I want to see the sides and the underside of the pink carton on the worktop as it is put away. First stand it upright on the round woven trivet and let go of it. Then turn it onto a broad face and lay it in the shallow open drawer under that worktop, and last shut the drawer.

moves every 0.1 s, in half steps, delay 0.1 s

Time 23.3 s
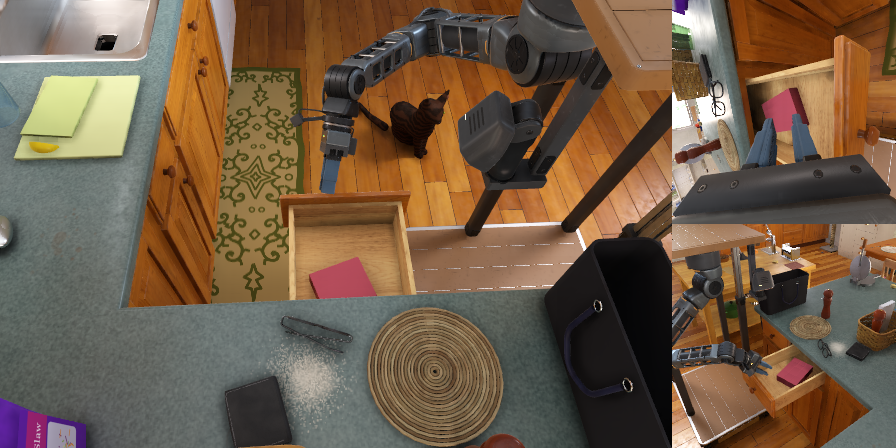C558 R500710397486567427486571569020e568685505

R476522593497506495500
R479540582495506496500
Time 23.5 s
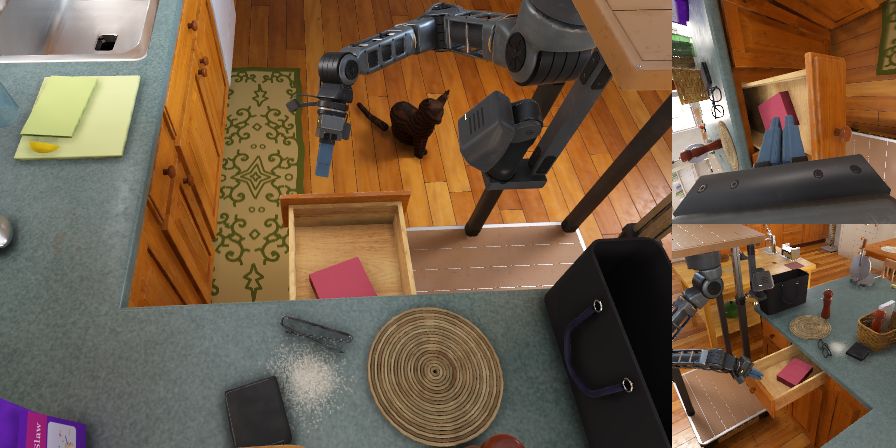C558 R496712411486566427489573568000e577684508

R485568553495504496500e532526491
R495588519498504497500e519534482
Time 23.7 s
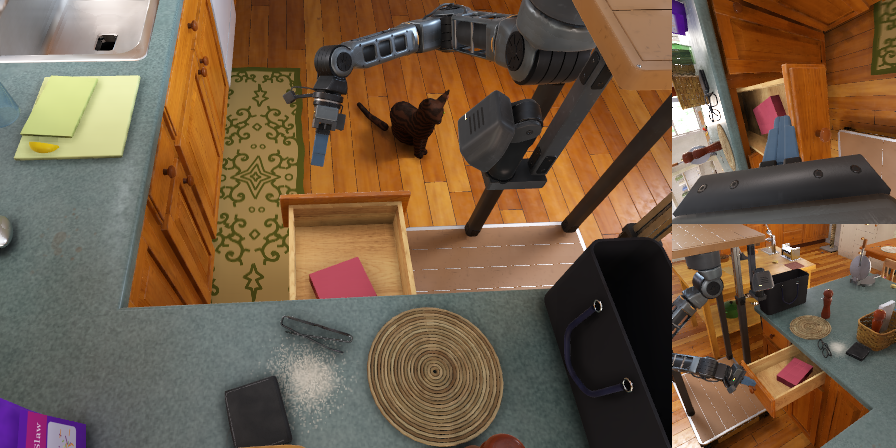C558 R494716418486565426491574567000e579686508

R500590496
R502574480501502497500
